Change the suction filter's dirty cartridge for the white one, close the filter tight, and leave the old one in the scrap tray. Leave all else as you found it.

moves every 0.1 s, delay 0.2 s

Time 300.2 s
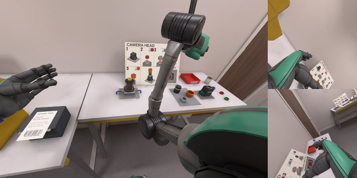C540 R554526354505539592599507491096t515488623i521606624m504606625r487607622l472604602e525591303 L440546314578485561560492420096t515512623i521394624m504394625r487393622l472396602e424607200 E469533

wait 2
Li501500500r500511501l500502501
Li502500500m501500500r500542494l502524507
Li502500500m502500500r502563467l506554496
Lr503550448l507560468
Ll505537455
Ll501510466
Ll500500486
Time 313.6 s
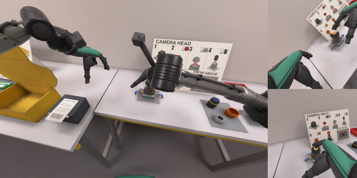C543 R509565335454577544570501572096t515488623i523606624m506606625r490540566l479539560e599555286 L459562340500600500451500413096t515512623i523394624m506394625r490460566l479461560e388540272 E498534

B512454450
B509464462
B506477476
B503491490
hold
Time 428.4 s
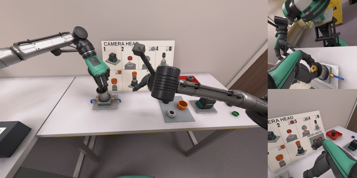C543 R510570334454577544569500572084t515497624i524596625m507596625r490540566l479539559e595557286 L458579339501600501446500584017t515469624i524438626m506437625r490457556l478458551e410532291 E498534

L500499500499529501500
L500498499499511501500
hold
Lt500480493i499511497
hold
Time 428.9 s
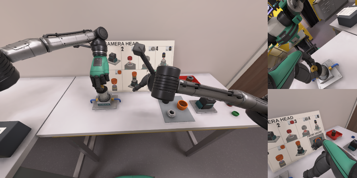C543 R510570334453577544569500573084t515497624i524596625m507596625r490540566l479539559e595557285 L458579339500600499499501600017t515470624i524439625m506437625r490457556l478458551e419527294 E498534

hold
hold
L500498499
hold
hold
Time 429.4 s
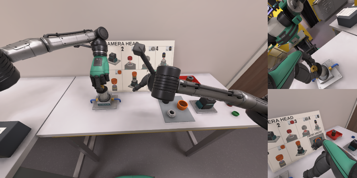C543 R510570334453577544569500573084t515497624i524596625m507596625r490540566l479539559e595557285 L458579338500600499499501600017t514470624i525440626m507437625r490457556l478458551e420527294 E498534

Lt502485496i498506498m499507497
L500497499t500496499i499502499m500502499
Lt500501500i500499500m500499500e500496499
Lt500501500i500499500m500499500
Lt500501500i500498500m500498500
Lt500502500i500498500m500498500
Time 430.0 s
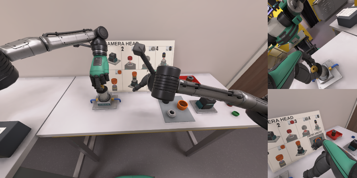C543 R510570334453577544569500573084t515497624i524596625m507596625r490540566l479539559e595557286 L458578338500600500499500600020t514473625i525438626m506436625r490457556l478458551e420526294 E498534

Lt500505500i500492500m500494500r500501502l500501501
Lt501505500m500496500r500502504l500502504
Lt501502500i499495500m500497500r500502507l501503504
Ll501501505
L500500500500494500500
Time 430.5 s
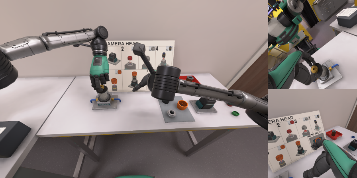C543 R510570334453577544569500573084t515497624i524596625m507596625r490540566l479539559e595557286 L458578338500600499499501600032t514478625i524430626m506431625r490459560l478460554e420526294 E498534

L500500500500474500500r500500502l501500503
L500499500500455500500r500500502l500500502e472500488
L499499500500445500500r500500502l500500502
L499498500500443499500r500500502e456497475
L499499499500443499500t500499500
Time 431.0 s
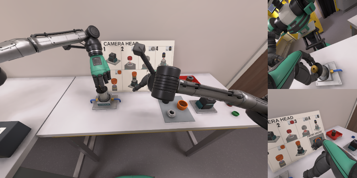C543 R509570334453577544569500573084t515497624i524596625m507596625r490540566l479539559e595557285 L459579339499600500447500585032t515477625i524430626m506430625r490459565l478461559e410526290 E498534

L499498499500442499500e454495463
L500498499500442499500
L500499499500443499500e465492462
L500499499501446499500
L501498500501450499500e482485470
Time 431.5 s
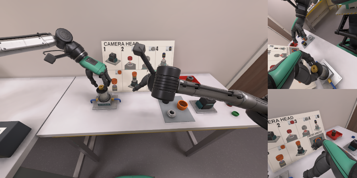C543 R510571335453577544569500573084t515497624i524596625m507596625r490540566l479539559e595557286 L458579339499600499401499486031t515476625i524430626m506430625r490460566l478461559e388524273 E498534

L501500499501454499500
L501499500501458499500
L501498500501461499500
L501499499500461500500e500494497
L501500499500460500500e501505505
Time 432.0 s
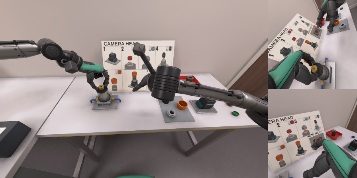C543 R510570334453577544569500573084t515497624i524596625m507596625r490540566l479539559e595557285 L458579339500600500435500424031t515476625i524430626m506430625r490460566l478461559e383516262 E498534

L500500500500457500500e505509513
L500500500500452500500
L501500500499446501500
L501499501499443501500
L501500501500443501500
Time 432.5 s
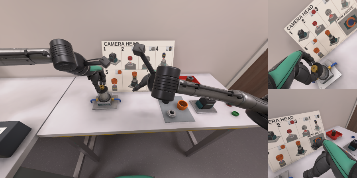C543 R510570334454577544569500573084t515497624i524596625m507596625r490540566l479539559e595557286 L459579338501600500514500401031t515476625i524430626m506430625r490460566l478461559e389515270 E498534

L500500500499443501500e546486533
L500501499499443501500e549488530
L500500499499443501500
L501501499498443501500e544498522
L501500499498443501500e544491515
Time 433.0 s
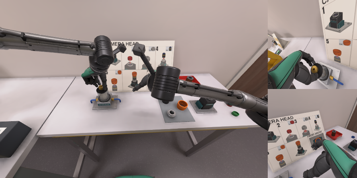C543 R510570334454577544569500572084t515497624i524596625m507596625r490540566l479539559e595557286 L458579339501600501596500472031t515476625i524430626m506430625r490460566l478461559e411510286 E498534

L501499499499445501500e538492510
L501499499499454500500e528498508
L500499499499463500500e518502506
L500501499499468500500e521494502
L500501500499476499500e524486498
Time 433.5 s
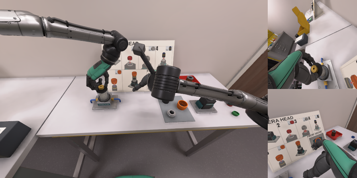C543 R510570334453577544569500573084t515497624i524596625m507596625r490540566l479539559e595557286 L458579338499600500584501554031t515476625i524430626m506430625r490460566l478461559e428508291 E498534

L500498501500488499500
hold
hold
hold
hold
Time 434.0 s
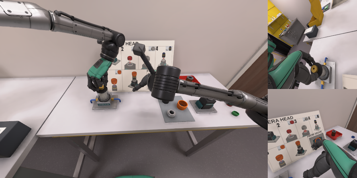C543 R510570334453577544569500573084t515497624i524596625m507596625r490540566l479539559e595557286 L458578339500600500574500567031t515476625i524430626m506430625r490460566l478461559e433505290 E498534

hold
L501501500
hold
hold
hold
Lt500494500i500506500m500505500
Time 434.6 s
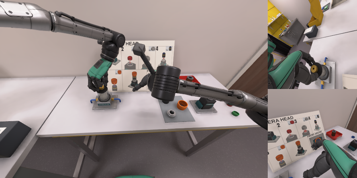C543 R510570334453577544569500573084t515497624i524596625m507596625r490540566l479539559e595557286 L459579339500600500575500567031t515476625i524430626m506430625r490460566l478461559e434505290 E498534

hold
Lt500495500i500507500m500505500
Lt500500499i500507500m500505500
Li500505500m500505500
Lt501496499i500504499m500502499
L500500500t501486497i499506497m500504498r500500498l501500498
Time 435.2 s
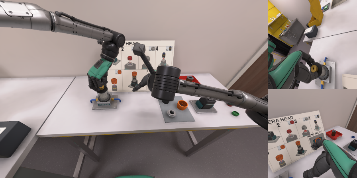C543 R510570334453577544569500573084t515497624i524596625m507596625r490540566l479539559e595557286 L459579339500600500575500567020t515473624i524438627m506436626r490460566l478461559e434505290 E498534

Lt502478494i498509496m500507496r500500497
L500500500500513500500t502477493i498511496m499509496l501500497
L500500499500535500500r500500497
L500499499501551500500r500500497l501500498e483486489
L500499499501556500500l500500498
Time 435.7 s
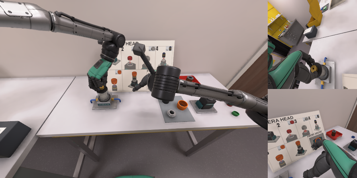C543 R510570334453577544569500573084t515497624i524596625m507596625r490540566l479539559e595557285 L458579339500600500583500556017t515470624i524439625m506437625r490460563l479461557e432503289 E498534

L500499499500557500500r500500497l500500498
L500499499500557501500e462495483
L500499499501557500500r500499497l500499498
L499499499501557500500e448511479
L499499499501557500500
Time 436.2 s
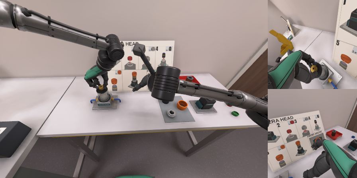C543 R510570334453577544569500573084t515497624i524596625m507596625r490540566l479539559e595557286 L458579339500600500591500458017t515470624i524439626m506437625r490460559l479460554e415499281 E498534

L499499499501557500500t501479493i498512496r500499498l500499498e446525473
L499498499501557499500
L499498500501557499500
L499498500501553499500r500498499
L499498500501547499500
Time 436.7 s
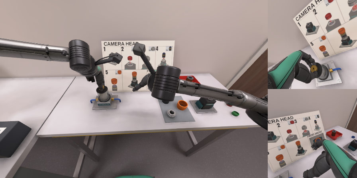C543 R510570334453577544569500573084t515497624i524596625m507596625r490540566l479539559e595557285 L459579338500600499509499400016t515470624i525439626m506437625r490458556l478459551e389511267 E498534

L499498500501544499500
L499498501501542499500
L499498501501542499500e494528504
Re500500500 L499498501501543499500e498534511
L498498501500547499500e507531520
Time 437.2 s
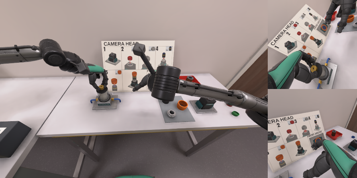C543 R510570334453577544569500573084t515497624i524596625m507596625r490540566l479539559e595557286 L459579338499600500431499427016t515470624i525439626m505437625r490457555l478459551e382522263 E498534

L499498501500552500500
L499499501500555499500
L499499501499556499500
L500499501499557500500e539503539
L500499501500557500500t501480493m500511495
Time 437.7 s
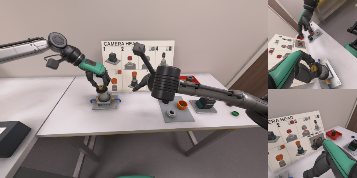C543 R510570334453577544569500573084t515497624i524596625m507596625r490540566l479539559e595557286 L458579338500600500402500521016t515469624i525439626m506437625r490457555l478459551e391533277 E498534

L500499500500557500500e546496534
L500499500499557500500
L501499500499555501500e544493522
L501499500500552501500e539483516
L501499499500536501500e526480508
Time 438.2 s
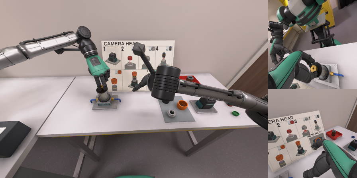C543 R510570334454577544569500572084t515497624i524596625m507596625r490540566l479539559e595557286 L458579338501600500459500591016t515469624i525439626m506437625r490457555l478459551e413532292 E498534

hold
hold
L500499500
hold
Lt502482495i497510497m500508497
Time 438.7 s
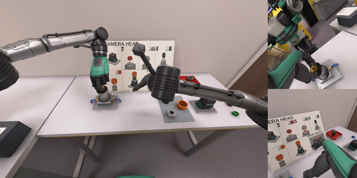C543 R510570334453577544569500573084t515497624i524596625m507596625r490540566l479539559e595557285 L458579339500600500498500600016t515470624i525439625m506437625r490457555l478459551e419527294 E498534

Lt501492498i499504499m500504499
Lt500501500i501500500m500499500
Lt500501500i501499500
L500499499t500501500i500498500m500498500
Lt500502500i499498500m500498500
L500499500t500504500i500495500m500496500
Lt500505500i499493500m500496500r500501502l500501501
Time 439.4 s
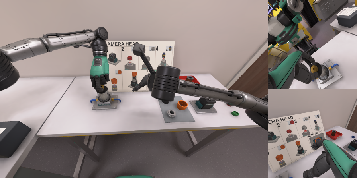C543 R510570334453577544569500573084t515497624i524596625m507596625r490540566l479539559e595557286 L458579339500600500498500600022t515473625i525437626m506435625r490457555l478459551e419527294 E498534

Lt500503500r500502506l501502505
Lr500502504l500501504
L500500499500499500500r500502506l501501506
L500500499500482500500r500501505
L500499500500459500500t501499500l501501504e476499490
